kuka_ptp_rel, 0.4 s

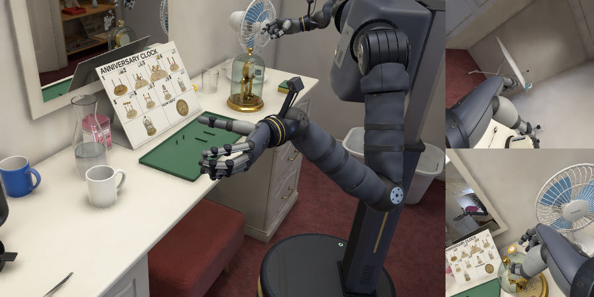R joints 41 130 -97 123 79 37 81, 322 -513 302, 71 56 -44, 64 -77 6, 29, tips 16 16 124, 15 77 125, 6 44 74, -10 40 66, -22 39 59. L joints -10 25 33 130 -20 -53 138, 446 562 390, 97 21 12, 19 -98 10, 96, tips 15 12 123, 21 -106 124, 4 -106 125, -13 -107 122, -28 -104 102. Torso joints 736. Camera 372 1229 762, 5 -86 -51, -99 -9 5

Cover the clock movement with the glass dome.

R: PTP_REL {A1 -2.45, A2 2.90, A3 -0.93, A4 -2.20, A5 -5.49, A6 4.34, A7 6.66}
L: PTP_REL {A1 -0.06, A2 0.00, A3 0.07, A4 0.01, A5 0.06, A6 0.04, A7 0.02}
